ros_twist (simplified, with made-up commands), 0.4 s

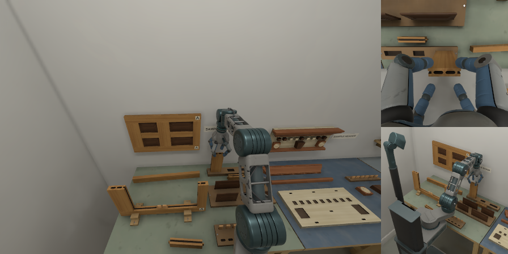R 652 -59 218, 0 0 -100, 71 71 0, 68, tips 0 -43 158, 43 0 158, 0 43 158, -43 0 158. Base. Camera 30 158 785, 85 -5 -52, -5 -100 0

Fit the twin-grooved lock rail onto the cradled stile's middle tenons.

twist: {linear: {x: -0.002, y: 0.001, z: -0.048}, angular: {x: 0.00, y: 0.00, z: 0.00}}
gripper: {position: 0.057}
thumb: {thumb_x: 0.000, thumb_y: 0.013, thumb_z: 0.000}
index: {index_x: -0.012, index_y: 0.000, index_z: 0.000}
middle: {middle_x: 0.000, middle_y: -0.015, middle_z: 0.000}
ring: {ring_x: 0.012, ring_y: 0.000, ring_z: 0.000}
cmd_vel: {linear: {x: 0.000, y: 0.000}, angular: {z: 0.000}}
